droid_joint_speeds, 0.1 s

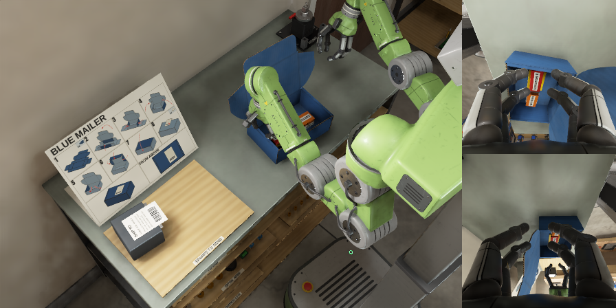R joints 14 17 65 33 100 -164 -108, 582 -225 191, 1 38 -92, -100 0 -1, 29, tips 18 -23 147, 18 23 146, -18 23 146, -18 -23 147. L joints -5 -18 86 47 69 -147 -103, 498 120 132, 3 -16 -99, 99 15 0, 35, tips 18 27 146, 18 -25 145, -18 -23 145, -18 23 145. Torso joints 738. Base. Camera -161 756 1338, 44 -33 -83, -60 -80 0

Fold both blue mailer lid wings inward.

[0.00, 0.01, -0.02, 0.00, 0.00, 0.00, -0.01, 0.76, 0.000, 0.000, 0.000, 0.000, 0.000, 0.000, 0.000, 0.000, 0.000, 0.000, 0.000, 0.000, 0.81, 0.14, 0.19, -0.37, 0.67, -0.08, -0.18, 0.80, 0.000, -0.063, -0.019, 0.000, 0.091, -0.020, 0.000, 0.091, -0.027, 0.000, -0.092, -0.027, 0.000, 0.000, 0.000, 0.00]
